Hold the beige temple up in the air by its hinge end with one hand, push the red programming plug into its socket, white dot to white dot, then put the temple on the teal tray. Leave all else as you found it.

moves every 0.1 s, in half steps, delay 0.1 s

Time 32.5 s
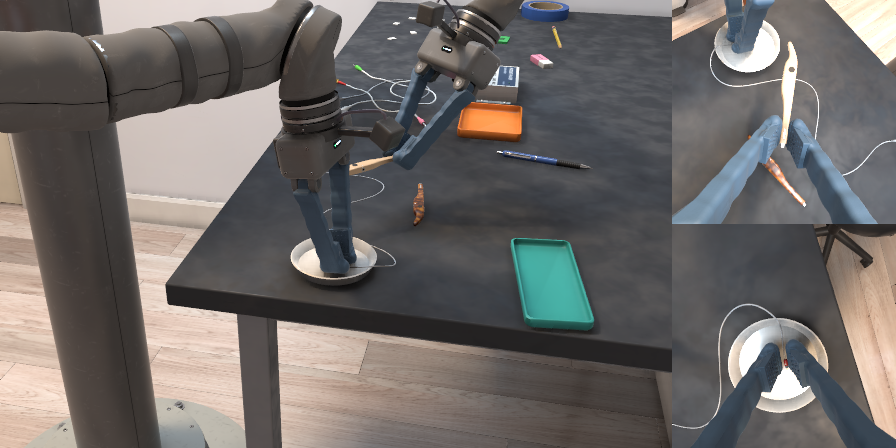C528 R501612444516598493460500408010e423542399 L519596480449579467445500584006e520534578

hold
hold
hold
R498502499
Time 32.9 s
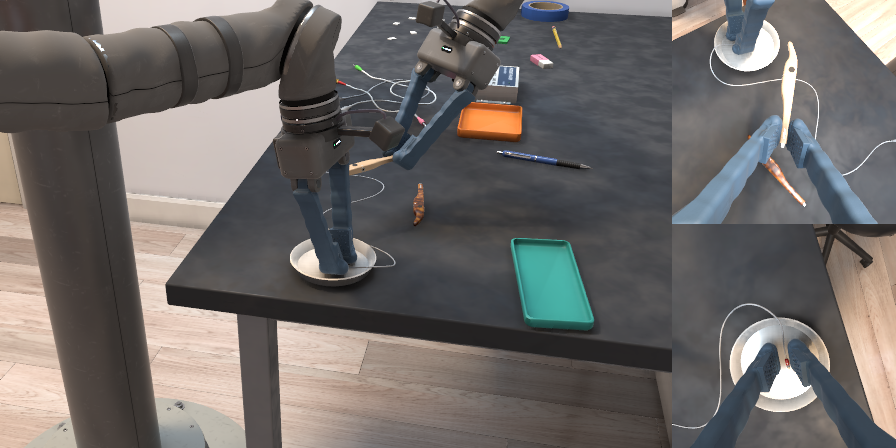C528 R501612444516598493460500408010e423542399 L519596480449579467445500584006e520534578

R498498499
R497498495
R498498493
R500502494
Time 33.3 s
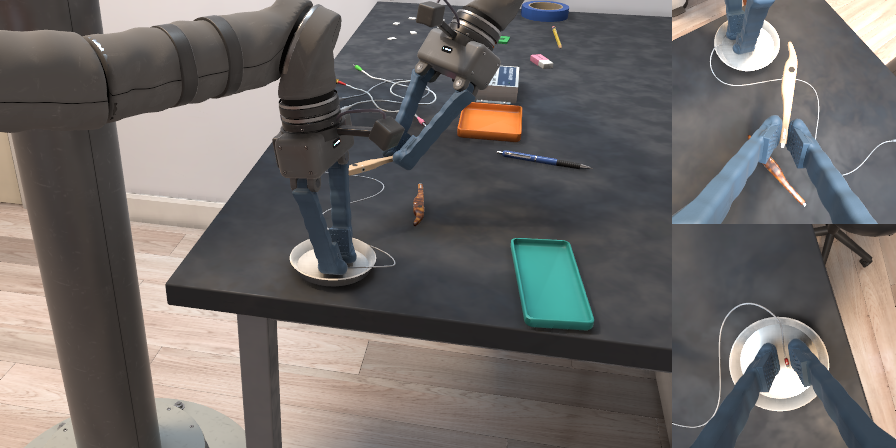C528 R501612444516598493460500408011e423541399 L519596480449579467445500584006e520534578

R501508498
R500512500
R500514500
hold
R500514500
hold
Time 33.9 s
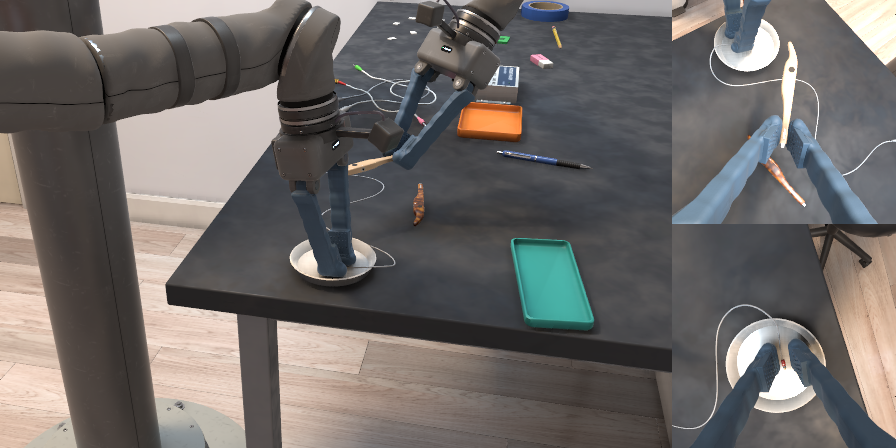C528 R501612443516598493460500408011e423542398 L519596480449579467445500584006e520534578

hold
R500514500500500500495
R500514500500500500495
R500514500500500500495
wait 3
